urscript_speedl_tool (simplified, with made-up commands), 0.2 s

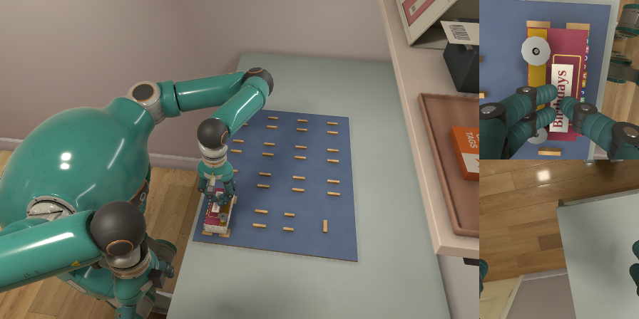R -163 681 321, 0 100 0, 27 0 96, 126, tips 0 -75 146, 12 74 147, -12 74 147. L -63 854 712, 1 100 0, -99 1 15, 2, tips 0 9 146, 12 -10 147, -12 -10 147. Base. Camera 1754, 0 70 71, 100 0 0

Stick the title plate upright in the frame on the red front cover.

right: speedl(in_tool([0.000, 0.000, 0.000, 0.00, 0.00, 0.00]), a=5)
right: rq_move(0)
right: set_thumb([0.000, 0.000, 0.000])
right: set_index([0.000, 0.000, 0.000])
right: set_middle([0.000, 0.000, 0.000])
left: speedl(in_tool([0.003, 0.017, 0.018, 0.00, 0.00, 0.00]), a=5)
left: rq_move(255)
left: set_thumb([0.000, 0.000, 0.000])
left: set_index([0.000, 0.000, 0.000])
left: set_middle([0.000, 0.000, 0.000])
set_base([0.000, 0.000, 0.00])
